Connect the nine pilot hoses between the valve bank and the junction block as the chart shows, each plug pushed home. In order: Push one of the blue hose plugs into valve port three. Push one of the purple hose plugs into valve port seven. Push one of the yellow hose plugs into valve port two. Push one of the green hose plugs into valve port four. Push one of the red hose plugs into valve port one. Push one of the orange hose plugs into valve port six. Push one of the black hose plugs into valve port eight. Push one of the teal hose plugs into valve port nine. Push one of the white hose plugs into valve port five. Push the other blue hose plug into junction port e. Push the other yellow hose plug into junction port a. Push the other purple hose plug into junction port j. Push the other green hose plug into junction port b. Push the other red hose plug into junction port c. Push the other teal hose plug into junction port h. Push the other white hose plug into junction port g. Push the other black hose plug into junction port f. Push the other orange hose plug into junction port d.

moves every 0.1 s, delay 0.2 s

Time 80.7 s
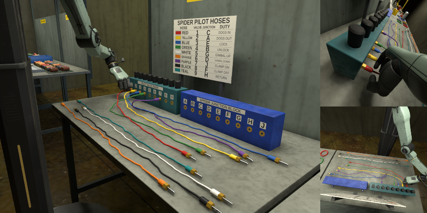C517 R444588637511598515559505419012t522535629i523579631m508552589r487548580e408504570

R489482494500493500500
R479484489499489500500
R472488486500486501500
R467495484500484501500
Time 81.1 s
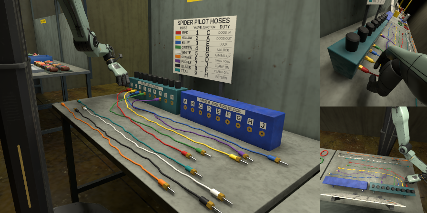C517 R440580636510598515565506424011t522535629i523578631m508552589r487548580e404511561

R465501483500483501500
R464503482500482501500
R464502481499482501500
R464502481499482501500
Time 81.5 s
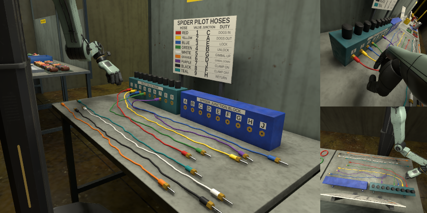C517 R423578628503598517583507445011t522535629i523578631m508552589r487548580e399519545

R464503483500482501500
R464503483500483501500
R465503483500483500500
R465503483500482500500
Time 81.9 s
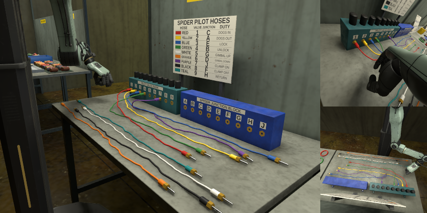C517 R407579620498599517595507469011t522535629i523578631m508552589r487548580e395524532

R465502482499482501500
R464502483499483501500
R464503484500483500500
R464503483500482500500
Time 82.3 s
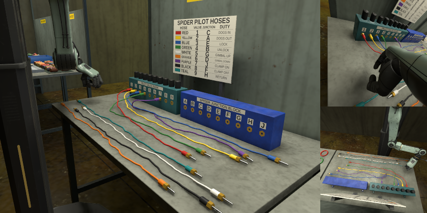C517 R393580614495599515600507493011t522535629i523578631m508552589r487548580e395526521

R465503483499482501500
R465502484499482501500
R464502484500483500500
R464503484500483500500
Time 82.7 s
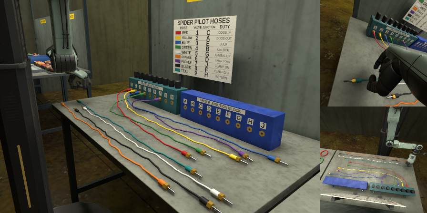C517 R377581607491599513598506520011t522535629i523578631m508552589r487548580e396527514

R466505484500482500500
R469510485500482500500
R476516487500484500500
R486521492499487501500
